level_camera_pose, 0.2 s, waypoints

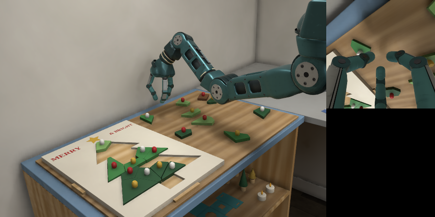R -37 476 1246, -12 99 -4, 95 11 -28, 25, tips 0 -21 153, 18 11 153, -18 10 153. Base. Camera 566, -2 39 92, 100 6 0
R491619562488599496595511472025t500500500i500500500m500500500 B500500500

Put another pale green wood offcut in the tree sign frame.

R508621584483599500587515452026t500499500m499501500
